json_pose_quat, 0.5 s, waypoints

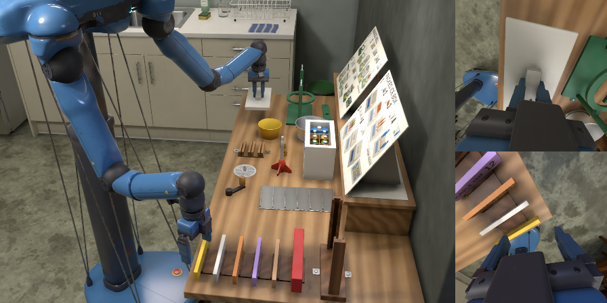R 519 -248 116, 0 0 -100, 0 -100 0, 94. L 193 744 114, 0 1 -100, 91 41 1, 25. Base. Camera 1141 -1042 1063, -45 72 -53, 86 52 -3
{"right": {"position": [0.519, -0.248, 0.116], "rotation": [0.000, 1.000, 0.000, 0.000], "gripper": 0.094}, "left": {"position": [0.193, 0.744, 0.114], "rotation": [0.000, -0.545, -0.839, -0.004], "gripper": 0.025}, "base": [0.000, 0.000, 0.000]}

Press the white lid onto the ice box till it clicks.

{"left": {"position": [0.279, 0.673, 0.155], "rotation": [-0.004, -0.509, -0.860, -0.034], "gripper": 0.000}}
